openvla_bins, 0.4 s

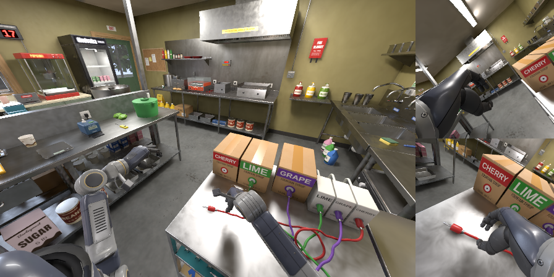R 91 299 621, -24 79 56, 25 -51 82, 29, tips 15 25 124, 24 69 126, 6 69 126, -10 40 66, -21 39 59. L -228 93 613, 34 31 89, -33 92 -20, 29, tips 15 -25 125, 24 -69 126, 7 -69 125, -10 -40 66, -22 -39 59. Base. Camera 638, 0 -87 -49

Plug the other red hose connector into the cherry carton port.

105 140 130 133 125 142 77 128 128 128 128 128 128 128 128 128 128 128 128 128 128 128 128 128 128 128 128 128 78 128 128 128 128 128 128 128 128 128 128 128 128 128 128 128 128 128 128
